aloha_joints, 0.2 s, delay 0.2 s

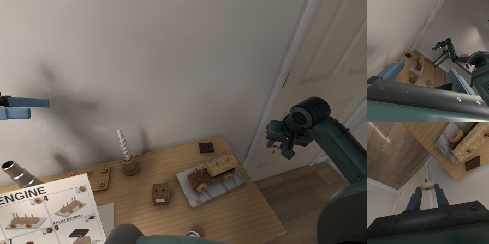R joints -4 47 14 120 39 -101 43, 384 -445 985, 28 -18 -94, 54 84 0, 32. L joints 44 41 -13 88 -61 89 -31, 491 199 1212, 3 -96 -27, -91 -14 39, 110. Torso joints 496. Base. Head -17 41. Camera 110 -25 1432, 72 -22 -66, -29 -96 0
[0.767, 0.724, -0.233, 1.534, -1.073, 1.552, -0.543, 1.00, -0.077, 0.828, 0.243, 2.092, 0.689, -1.765, 0.746, 0.29, 0.496, 0.000, 0.000, 0.000, -0.299, 0.722]

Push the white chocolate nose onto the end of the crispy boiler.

[0.767, 0.724, -0.233, 1.535, -1.073, 1.552, -0.543, 1.00, -0.025, 0.742, 0.256, 1.957, 0.761, -1.716, 0.766, 0.24, 0.496, 0.000, 0.000, 0.000, -0.298, 0.722]
